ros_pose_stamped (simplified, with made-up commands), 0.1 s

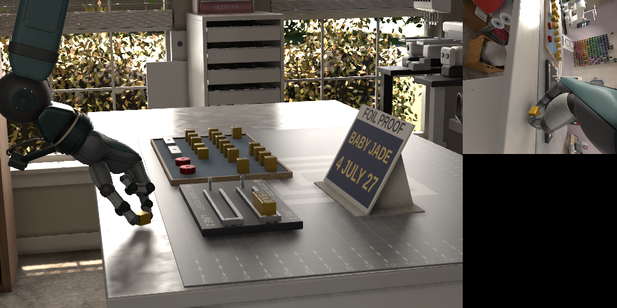R 83 -428 19, -42 -37 -83, 66 -75 0, 7, tips 15 31 124, 16 61 126, 7 44 65. Base. Camera -1014 -362 348, 96 -18 -22, -19 -98 -2
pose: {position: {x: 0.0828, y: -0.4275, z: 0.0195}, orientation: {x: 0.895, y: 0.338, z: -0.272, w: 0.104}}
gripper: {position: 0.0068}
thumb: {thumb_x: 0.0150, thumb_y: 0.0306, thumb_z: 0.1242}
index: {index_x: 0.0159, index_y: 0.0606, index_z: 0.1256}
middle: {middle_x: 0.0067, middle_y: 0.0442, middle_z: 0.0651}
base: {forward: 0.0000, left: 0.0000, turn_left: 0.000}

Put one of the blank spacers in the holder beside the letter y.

pose: {position: {x: 0.0822, y: -0.4281, z: 0.0277}, orientation: {x: 0.917, y: 0.310, z: -0.237, w: 0.082}}
gripper: {position: 0.0000}
thumb: {thumb_x: 0.0160, thumb_y: 0.0412, thumb_z: 0.1213}
index: {index_x: 0.0174, index_y: 0.0500, index_z: 0.1225}
middle: {middle_x: 0.0066, middle_y: 0.0441, middle_z: 0.0639}
base: {forward: -0.0001, left: 0.0000, turn_left: 0.000}
